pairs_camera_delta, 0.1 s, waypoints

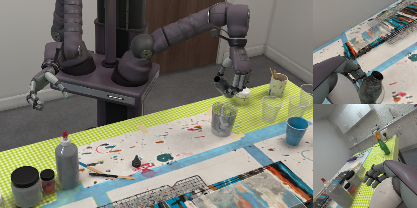R -355 -15 1479, 52 74 -44, -82 28 -50, 74, tips 15 -3 139, 21 87 140, 4 86 141, -12 87 136, -27 89 121. L 241 -66 1529, -31 70 64, -41 -71 58, 40, tips 15 -12 139, 21 -66 140, 4 -67 141, -12 -63 136, -27 -62 120. Camera 977, 5 -83 -55

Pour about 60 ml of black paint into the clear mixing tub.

R: position x=+0 y=+0 z=+0 rotation rx=+0.0 ry=-0.5 rz=-0.4 grip=+1 thumb thumb_x=+0 thumb_y=-1 thumb_z=+0 index index_x=+1 index_y=+1 index_z=+0 middle middle_x=+0 middle_y=+0 middle_z=+0 ring ring_x=+0 ring_y=+1 ring_z=+0 little little_x=+0 little_y=+0 little_z=+0 | L: position x=+65 y=+4 z=+32 rotation rx=+6.1 ry=+5.1 rz=-4.5 grip=-14 thumb thumb_x=+2 thumb_y=-29 thumb_z=-6 index index_x=-1 index_y=+16 index_z=-5 middle middle_x=+0 middle_y=+10 middle_z=-3 ring ring_x=+0 ring_y=+3 ring_z=-1 little little_x=+0 little_y=+0 little_z=+0
